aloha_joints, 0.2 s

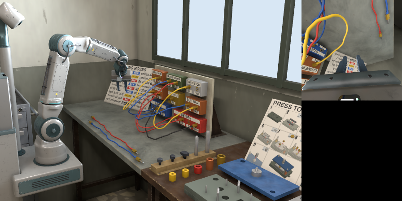R joints -3 8 11 102 26 51 -61, 534 200 201, 25 44 -86, -88 48 0, 30. Torso joints 380. Base. Camera -266 -1459 611, 50 83 -25, 86 -51 0
[-0.060, 0.143, 0.197, 1.788, 0.461, 0.887, -1.059, 0.27, 0.380, 0.000, 0.000, 0.000]

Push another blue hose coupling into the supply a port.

[-0.039, 0.092, 0.231, 1.929, 0.550, 0.890, -1.280, 0.27, 0.380, 0.000, 0.000, 0.000]
